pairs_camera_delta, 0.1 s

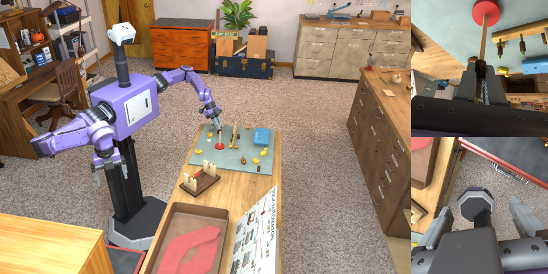R -366 161 1193, 1 83 56, -91 23 -33, 94. L 86 -61 1827, 42 90 10, 72 -39 57, 17. Base. Camera 1130, -1 -83 -56

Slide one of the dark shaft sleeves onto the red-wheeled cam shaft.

R: position x=+0 y=+0 z=+0 | L: position x=+0 y=+37 z=+25 grip=-16
